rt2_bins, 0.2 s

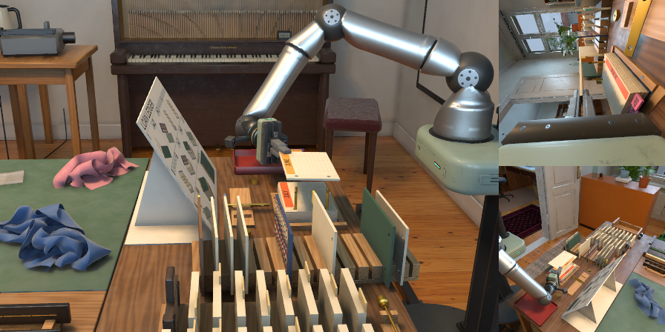R 529 145 117, -34 94 -1, 3 0 -100, 4. Base. Camera 689 1434 575, -5 -93 -35, -100 6 1

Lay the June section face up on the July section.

0 128 128 121 128 131 128 255 128 128 128
